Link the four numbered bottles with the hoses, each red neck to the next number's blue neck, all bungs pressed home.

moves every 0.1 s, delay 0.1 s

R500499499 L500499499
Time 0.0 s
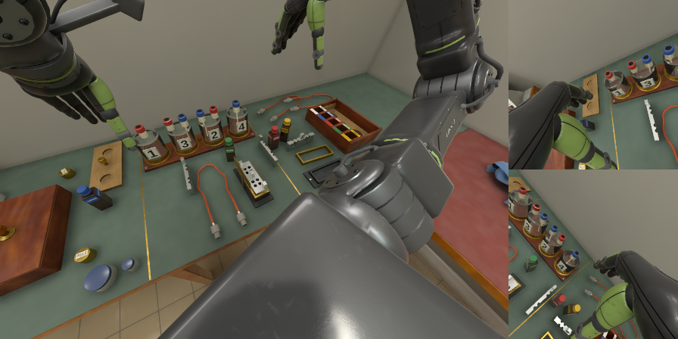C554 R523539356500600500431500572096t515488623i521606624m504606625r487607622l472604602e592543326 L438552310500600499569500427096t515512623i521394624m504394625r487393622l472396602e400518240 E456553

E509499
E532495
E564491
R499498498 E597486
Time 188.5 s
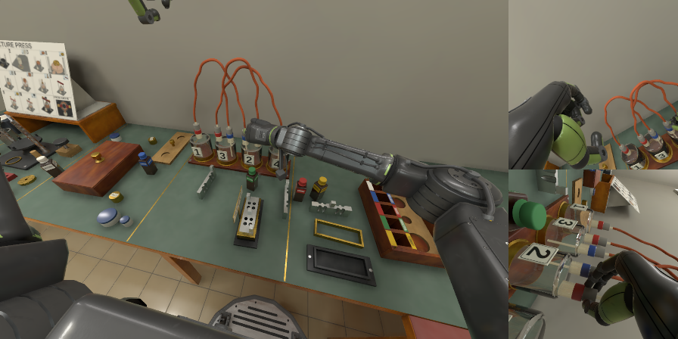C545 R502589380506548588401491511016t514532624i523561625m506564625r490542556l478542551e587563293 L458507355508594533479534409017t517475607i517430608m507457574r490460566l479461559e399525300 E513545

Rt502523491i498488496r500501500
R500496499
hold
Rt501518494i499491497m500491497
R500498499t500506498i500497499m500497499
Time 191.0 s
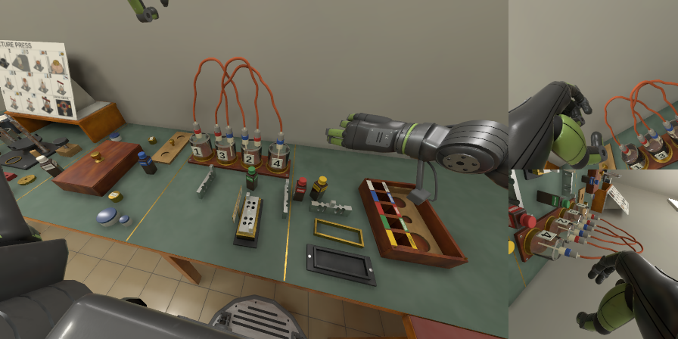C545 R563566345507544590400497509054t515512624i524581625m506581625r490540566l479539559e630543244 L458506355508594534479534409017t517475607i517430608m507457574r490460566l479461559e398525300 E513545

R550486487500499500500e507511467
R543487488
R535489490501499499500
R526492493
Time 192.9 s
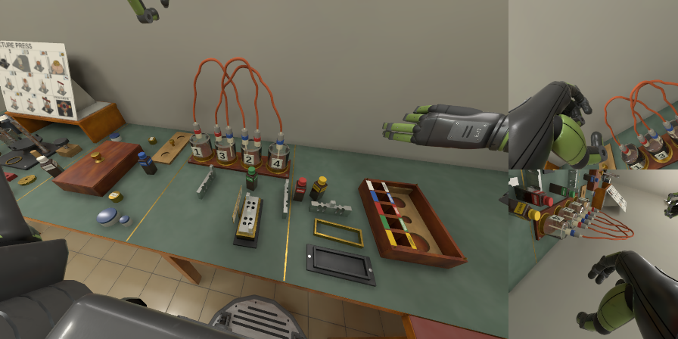C545 R590558339507543590400498508054t515512624i524581625m506581625r490540566l479539559e633549225 L458506355508594534479534409017t517475607i517430608m507457574r490460566l479461559e398525300 E513545

hold
hold
hold
hold
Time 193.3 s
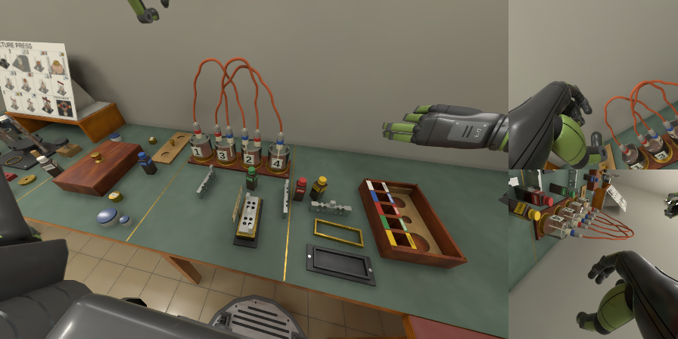C545 R590558339507543590400498508054t515512624i524581625m506581625r490540566l479539559e633549225 L458506355508594534479534409017t517475607i517430608m507457574r490460566l479461559e398525300 E513545

done
